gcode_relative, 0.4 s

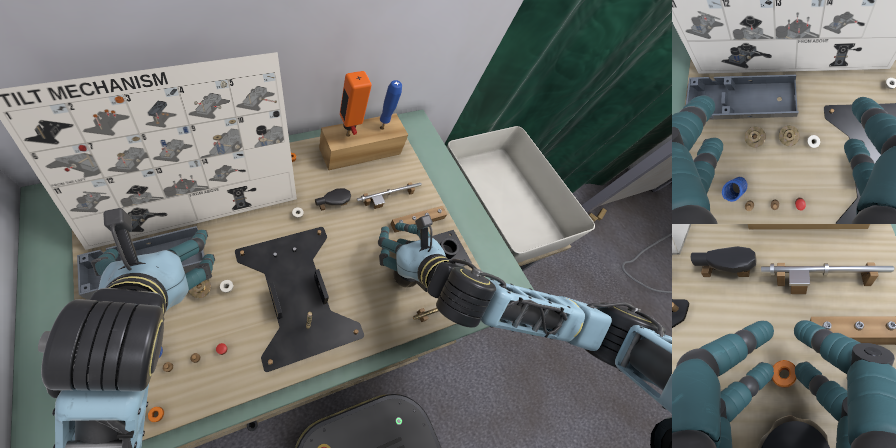R 492 -99 62, 78 1 -63, 1 -100 0, 14, tips 19 -15 131, 19 15 131, -19 16 131, -19 -16 131. L 498 296 216, 67 -3 -74, -4 -100 1, 99, tips 19 57 132, 19 -58 132, -19 -58 132, -19 58 132. Base. Camera 253 182 692, 42 -25 -87, -33 -94 11

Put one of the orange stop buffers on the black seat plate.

T1 G91 G1 X23.9 Y84.6 Z9.5 A0.2 B0.7 C8.4 S13.6
T1 M100 (middle) 0.0 -1.0 0.1
T2 G91 G1 X-62.8 Y32.3 Z-56.3 A-2.2 B-2.4 C-19.6 S68.2
T2 M100 (thumb) 0.0 -13.3 0.2
T2 M100 (index) 0.0 12.2 0.3
T2 M100 (middle) 0.0 12.2 0.3
T2 M100 (ring) 0.0 -12.4 0.3
